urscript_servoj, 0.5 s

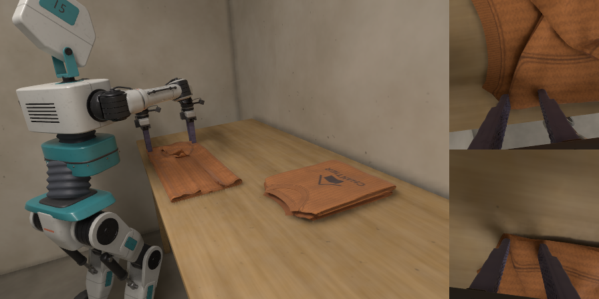R joints 91 13 -105 49 -80 80 -103, 610 -140 820, 0 -1 -100, -67 -75 0, 46. L joints 96 15 -106 94 -86 75 -144, 438 21 821, 1 0 -100, -67 -74 0, 46. Torso joints 307. Base. Camera -687 -1067 1284, 82 47 -32, 46 -88 -10
servoj([1.5823, 0.2293, -1.8243, 0.8589, -1.4015, 1.3919, -1.8005]) # right
rq_move(164) # right
servoj([1.6680, 0.2566, -1.8494, 1.6325, -1.4952, 1.3069, -2.5193]) # left
rq_move(164) # left
set_torso([0.307])
set_base([0.000, 0.000, 0.0000])

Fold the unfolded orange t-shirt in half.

servoj([1.5686, 0.2296, -1.8230, 0.8505, -1.4014, 1.3796, -1.8095]) # right
rq_move(172) # right
servoj([1.6537, 0.2546, -1.8532, 1.6193, -1.4967, 1.3001, -2.5298]) # left
rq_move(170) # left
